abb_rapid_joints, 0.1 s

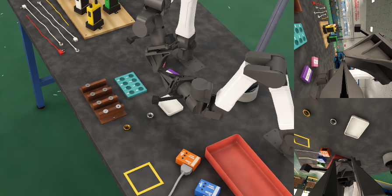R joints 23 -5 97 76 62 -93, 319 -146 1035, 0 51 -86, -87 -42 -25, 34. L joints 47 21 135 -70 41 -106, 314 -126 1025, -11 -99 4, -31 7 95, 0. Camera 1095 893 2207, -40 -57 -71, -82 57 1
T_ROB_R: MoveAbsJ [22.8,-5.5,96.5,76.1,62.0,-93.4], vmax, fine, tool0;
T_ROB_R: g_MoveTo 33.8;
T_ROB_L: MoveAbsJ [47.4,21.4,134.9,-69.8,40.9,-105.8], vmax, fine, tool0;
T_ROB_L: g_MoveTo 0.0;

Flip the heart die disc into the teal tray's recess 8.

T_ROB_R: MoveAbsJ [22.8,-5.5,96.5,76.1,62.1,-93.4], vmax, fine, tool0;
T_ROB_R: g_MoveTo 34.0;
